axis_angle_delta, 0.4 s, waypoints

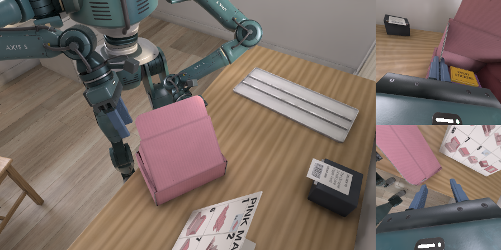R 484 -123 274, 40 17 -90, 88 -34 33, 55. L 464 112 110, 98 6 -19, 7 -100 5, 2. Base. Camera 923 -175 744, -59 30 -75, 45 90 0

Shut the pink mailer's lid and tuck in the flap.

right position: 0.5 7.2 0.0; rotation: -0.62 0.47 0.63 17.4; gripper: 7.0
left position: 0.1 0.0 0.0; rotation: 0.37 -0.88 0.30 0.7; gripper: 0.0
base: 0.0 0.0 0.0
